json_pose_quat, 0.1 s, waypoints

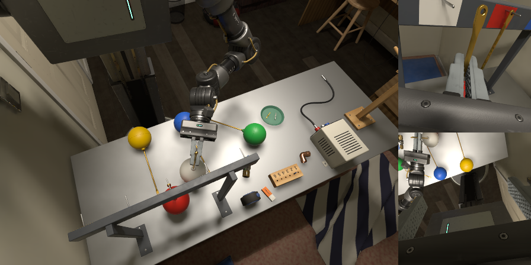R 384 -51 773, 0 0 -100, 0 -100 0, 110. L 472 148 290, 90 -39 -19, -39 -92 6, 5. Camera 677 86 915, -42 15 -90, 29 96 2
{"right": {"position": [0.384, -0.051, 0.773], "rotation": [0.000, -1.000, 0.000, 0.000], "gripper": 0.110}, "left": {"position": [0.472, 0.148, 0.290], "rotation": [0.148, 0.758, -0.136, 0.620], "gripper": 0.005}}

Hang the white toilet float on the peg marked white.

{"right": {"position": [0.383, -0.052, 0.773]}, "left": {"position": [0.487, 0.161, 0.283], "rotation": [0.142, 0.755, -0.136, 0.625], "gripper": 0.000}}
